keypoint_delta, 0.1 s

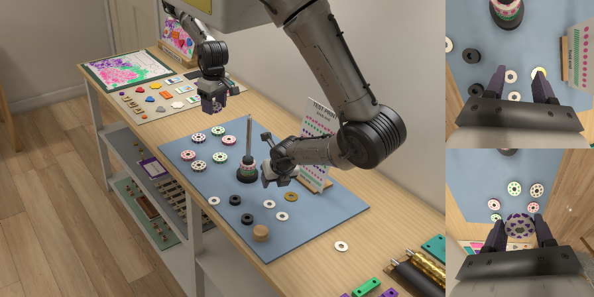R -29 707 1222, 0 100 0, -67 0 -75, 51. L 151 844 1022, -11 89 45, 97 0 24, 50. Camera 1737, 0 58 81, 100 0 0

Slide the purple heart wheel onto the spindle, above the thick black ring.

R522477484496500497504500503 L535503473505511476505511476
